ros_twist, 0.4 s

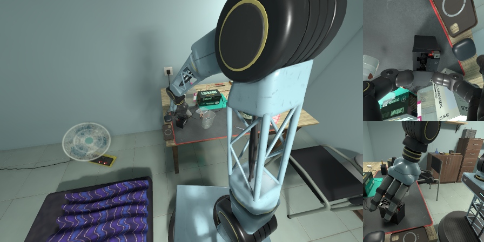R 627 229 883, 30 -7 -95, 39 92 5, 29, tips 0 -28 158, 30 100 174, 0 24 160, -30 100 173. Base. Head 2 48. Camera 19 206 1498, 67 2 -74, 3 -100 0

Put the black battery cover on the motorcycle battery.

twist: {linear: {x: 0.002, y: -0.002, z: -0.026}, angular: {x: -0.03, y: -0.05, z: 0.04}}
gripper: {position: 0.014}
thumb: {thumb_x: 0.000, thumb_y: 0.000, thumb_z: 0.000}
index: {index_x: 0.000, index_y: 0.014, index_z: -0.007}
middle: {middle_x: 0.000, middle_y: 0.000, middle_z: 0.000}
ring: {ring_x: 0.000, ring_y: 0.013, ring_z: -0.007}
cmd_vel: {linear: {x: 0.000, y: 0.000}, angular: {z: 0.000}}
head: {pan: 0.00, tilt: 0.00}
